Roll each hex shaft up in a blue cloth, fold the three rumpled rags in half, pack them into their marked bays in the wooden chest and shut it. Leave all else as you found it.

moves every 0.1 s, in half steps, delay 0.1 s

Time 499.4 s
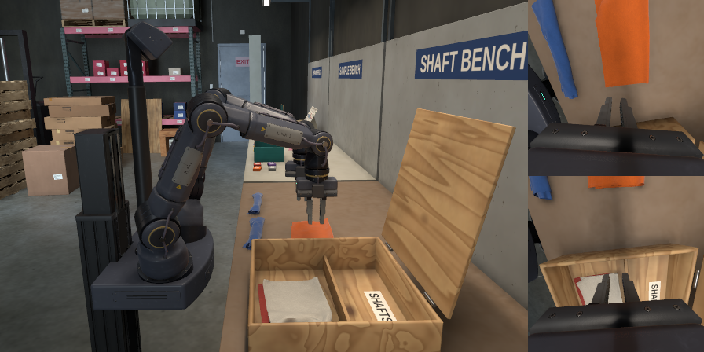C514 R536603536500600501600500498022e464523517 L532603592500600500596500473014e461521618

B508552500
B508547500
B507539500
B505529500
B503519500
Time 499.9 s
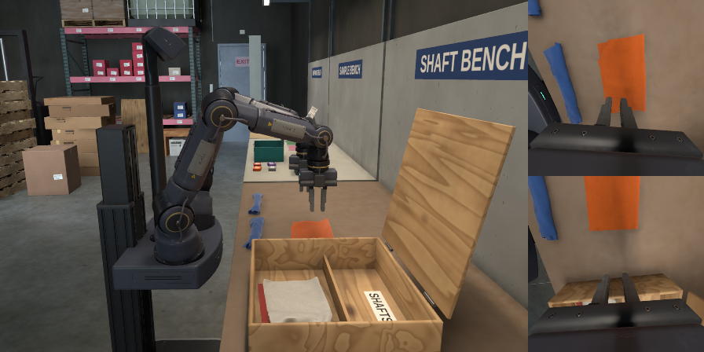C514 R540603561500600500600500498022e468523539 L537603618500600500596500473014e465521641

B501510500
hold
hold
hold
hold
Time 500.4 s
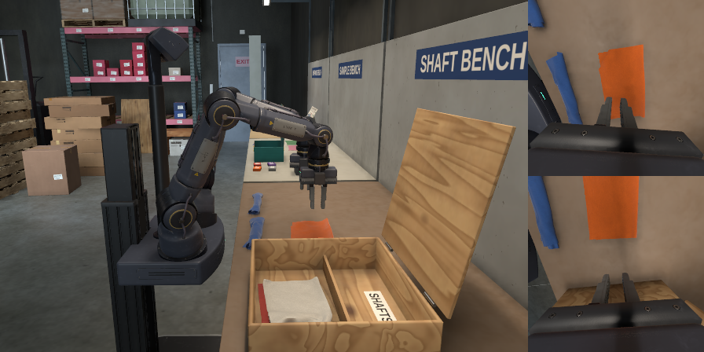C514 R541603564500600500600500498022e468523542 L537603620500600500596500472014e465521643

R511512517500502500512 L492524525500510500508
R523526534 L485548546500520500500
R529534544499502502500 L484560557500526500500
R529532540499504502500 L485556551500526500500
R525532535 L485554546500526500500
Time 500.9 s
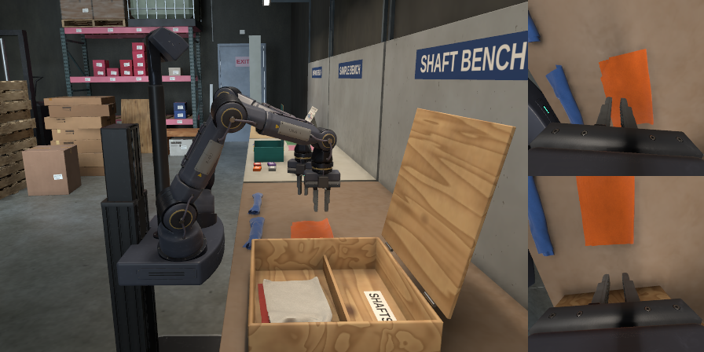C514 R546608571499600500600501497032e476527547 L535612629500600500591500459022e466520648

R523532534500504500500 L485552542500526500500
R522532532 L489550535500526500500
R519532528499504502500 L491546527500526500500
R515530523 L494542515500522500500
R513530522502502501500 L495542509500518500500
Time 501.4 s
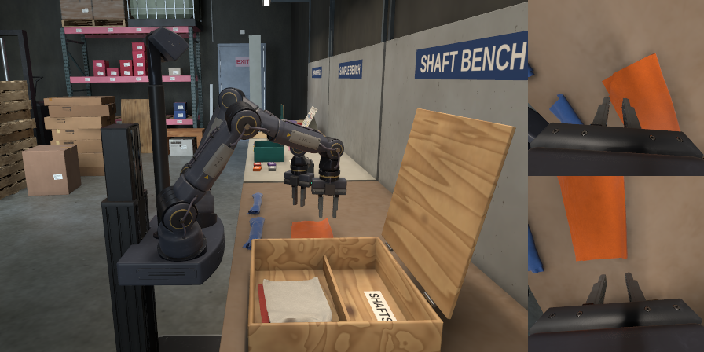C514 R552617579498600500600502494034e484533553 L532626638500600500579500439022e470522652

R511528522 L498540504501510498500
R511526519 L497538501
R509528518 L498534499
R510528516 L498534499
R507528513 L498530499
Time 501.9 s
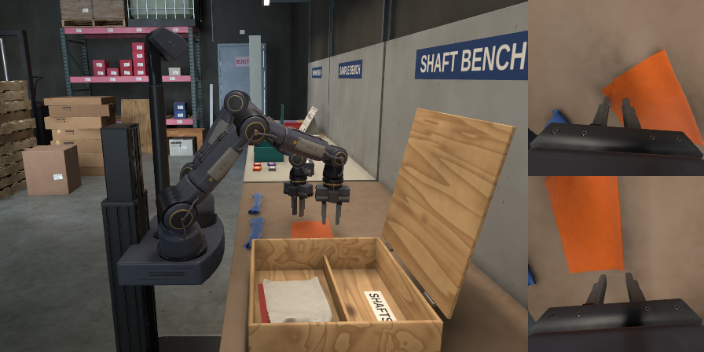C514 R555625584497600500600503493034e489537557 L532636639500600500575500434022e475525650

R505524512 L498528499
R501514507 L497516501
hold
L498498499
hold
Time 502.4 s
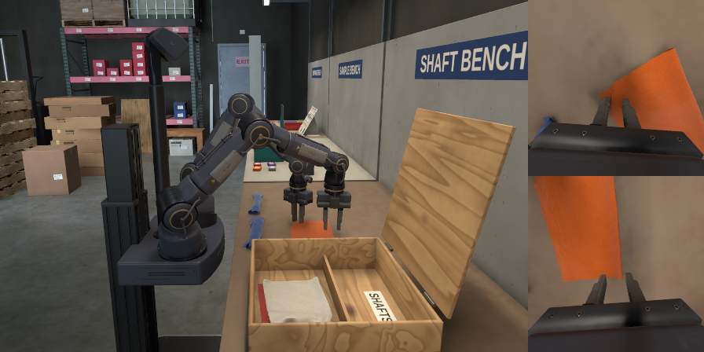C514 R556629586497600500600503493034e491539558 L532641639500600500575500434022e477526650

hold
hold
L498504499
L497508501
hold
hold
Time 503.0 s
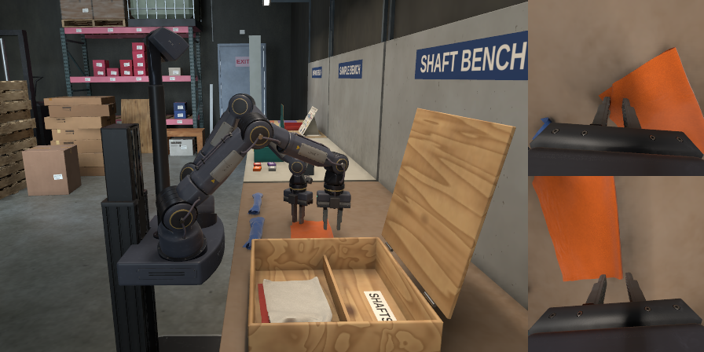C514 R556629586497600500600503493034e491539558 L532642639500600500575500434022e478527649

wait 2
L500500500
L500502500
L498502499
L498502499
L498502499
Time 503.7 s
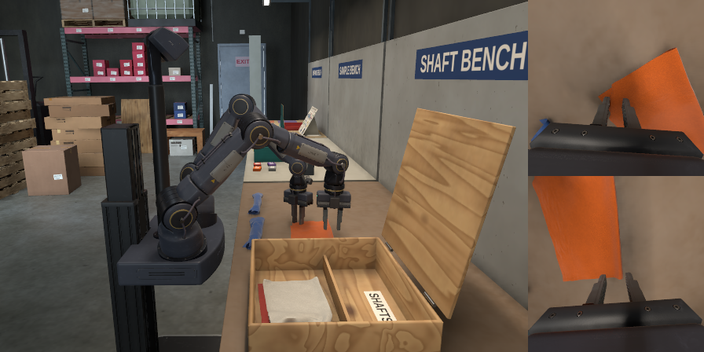C514 R556629586497600500600503493034e491539558 L532643639500600500575500434022e478527649

L498502499
L498502499
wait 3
L498500499500500500496
hold
L498502499
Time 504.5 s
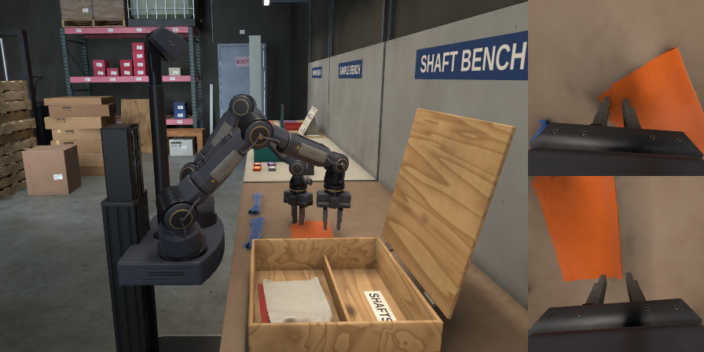C514 R556629586497600500600503493034e491539558 L532643639500600500575500434022e479528649

hold
L498502499500500500496
hold
L497500501500500500496
hold
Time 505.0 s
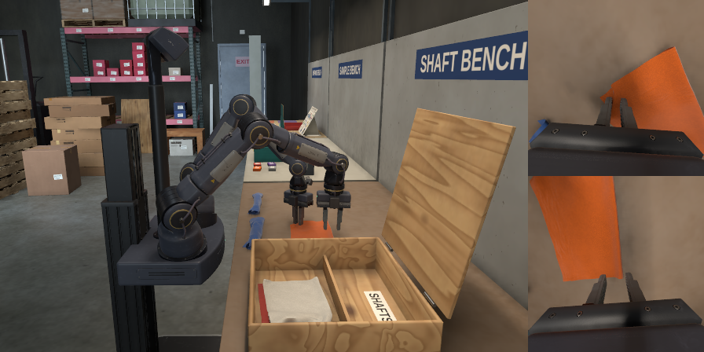C514 R556629586497600500600503493034e491539558 L532643639500600500575500434011e479528649

L499502502500500500497
hold
L498502499500500500497
hold
hold
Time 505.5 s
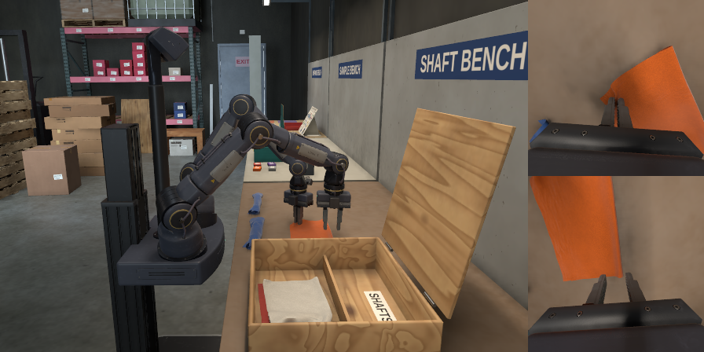C514 R556629586497600500600503493034e491539558 L532643639500600500575500434004e479528649

L501500498
L502502496
L505502496500500500506
L505502496
L502502496
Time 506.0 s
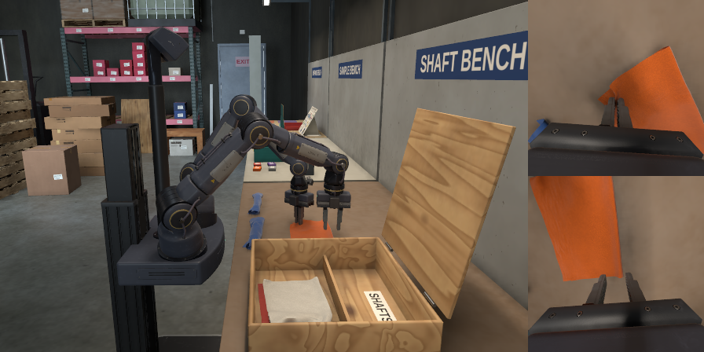C514 R556629586497600500600503493034e491539558 L533643638500600500575500434004e479528648

L501500498
hold
L498502499
L498502499
hold
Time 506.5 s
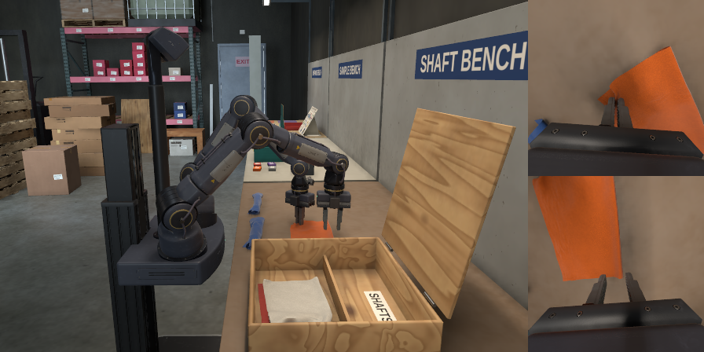C514 R556629586497600500600503493034e491539558 L533643638500600500575500434004e479528648

hold
hold
hold
hold
hold
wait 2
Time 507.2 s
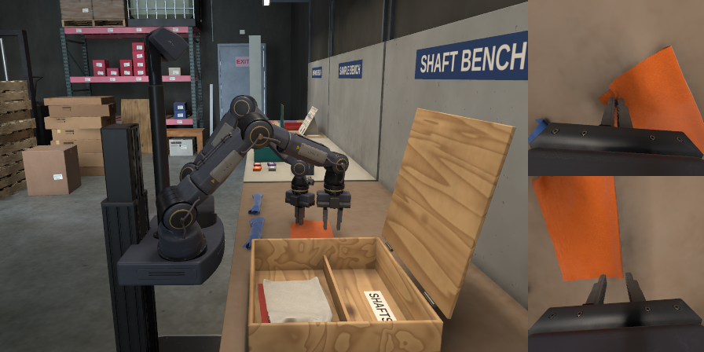C514 R556629586497600500600503493034e491539558 L533643638500600500575500434004e480528648

hold
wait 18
L498492499503500504500
L498484499506500510500
L498480499512500513500
L498480499512500515500
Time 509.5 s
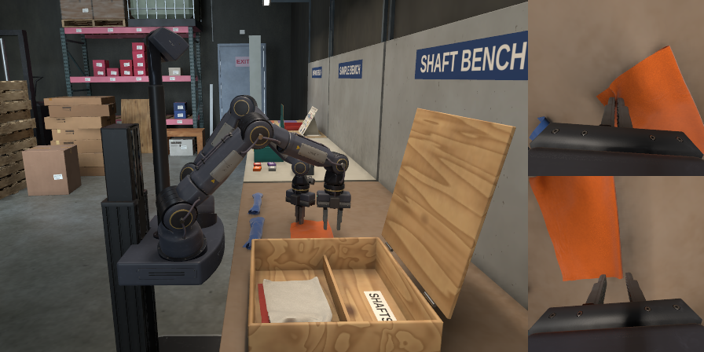C514 R556629586497600500600503493034e491539558 L533642637496600503575505434004e480529646

L499482497516500517500
L499484497517500520500
L499486497519500521500
L500486500519500521500
L500488500519500521500
